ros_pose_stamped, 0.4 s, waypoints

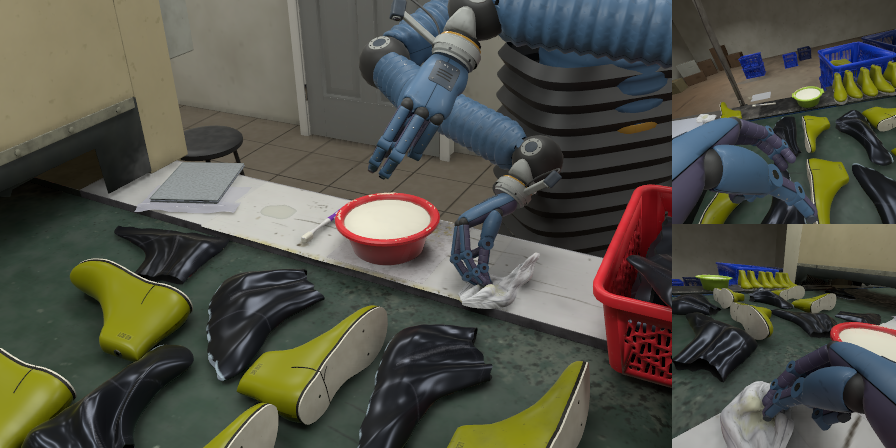R 482 501 781, 21 58 -79, 97 -23 9, 0, tips 15 34 144, 23 43 142, 6 47 143, -9 34 59. L 663 574 1064, 46 -20 -87, -42 -91 -2, 50, tips 15 -9 144, 23 -74 142, 7 -74 142, -9 -32 71. Camera 887 1419 1452, -15 -86 -49, -97 21 -7
right_pose: {position: {x: 0.4822, y: 0.5011, z: 0.7810}, orientation: {x: -0.733, y: -0.596, z: -0.281, w: 0.168}}
right_gripper: {position: 0.0000}
right_thumb: {thumb_x: 0.0147, thumb_y: 0.0344, thumb_z: 0.1435}
right_index: {index_x: 0.0233, index_y: 0.0427, index_z: 0.1417}
right_middle: {middle_x: 0.0062, middle_y: 0.0470, middle_z: 0.1433}
right_ring: {ring_x: -0.0088, ring_y: 0.0344, ring_z: 0.0588}
left_pose: {position: {x: 0.6631, y: 0.5738, z: 1.0644}, orientation: {x: 0.943, y: -0.211, z: 0.253, w: 0.048}}
left_gripper: {position: 0.0501}
left_thumb: {thumb_x: 0.0149, thumb_y: -0.0085, thumb_z: 0.1440}
left_index: {index_x: 0.0234, index_y: -0.0736, index_z: 0.1421}
left_middle: {middle_x: 0.0066, middle_y: -0.0738, middle_z: 0.1423}
left_ring: {ring_x: -0.0087, ring_y: -0.0316, ring_z: 0.0705}

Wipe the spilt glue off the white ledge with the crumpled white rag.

right_pose: {position: {x: 0.4831, y: 0.4978, z: 0.7997}, orientation: {x: -0.733, y: -0.596, z: -0.281, w: 0.168}}
right_thumb: {thumb_x: 0.0161, thumb_y: 0.0491, thumb_z: 0.1418}
right_index: {index_x: 0.0214, index_y: 0.0377, index_z: 0.1392}
right_middle: {middle_x: 0.0056, middle_y: 0.0380, middle_z: 0.1388}
right_ring: {ring_x: -0.0088, ring_y: 0.0356, ring_z: 0.0577}
left_pose: {position: {x: 0.6629, y: 0.5747, z: 1.0643}, orientation: {x: 0.943, y: -0.210, z: 0.253, w: 0.048}}
left_gripper: {position: 0.0503}
left_thumb: {thumb_x: 0.0152, thumb_y: -0.0086, thumb_z: 0.1442}
left_middle: {middle_x: 0.0066, middle_y: -0.0741, middle_z: 0.1424}
